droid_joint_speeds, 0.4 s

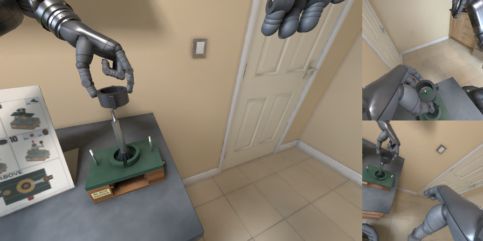R joints 170 27 -76 89 -61 115 -108, 304 -92 385, -3 0 -100, 100 0 -3, 96, tips 15 -12 123, 21 106 124, 4 106 125, -13 107 122, -28 104 102. L joints -39 145 85 61 150 -97 -19, 497 144 278, -38 -14 -91, -35 94 0, 36, tips 15 -12 124, 15 -81 125, 7 -45 63, -10 -43 56, -22 -42 51. Torso joints 134. Base. Head 0 17. Camera 217 -6 368, 86 0 -52, 0 -100 0

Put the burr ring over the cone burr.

[-0.01, 0.03, 0.00, 0.01, -0.01, 0.00, -0.01, 0.00, 0.000, 0.000, 0.000, 0.000, 0.000, 0.000, 0.000, 0.000, 0.000, 0.000, 0.000, 0.000, 0.000, 0.000, 0.000, 0.00, 0.03, 0.00, -0.02, 0.00, 0.00, 0.00, 0.78, 0.000, 0.000, 0.000, 0.000, 0.000, 0.000, 0.000, 0.000, 0.000, 0.000, 0.000, 0.000, 0.000, 0.000, 0.000, 0.000, -0.002, 0.004, 0.002, 0.00, 0.00]
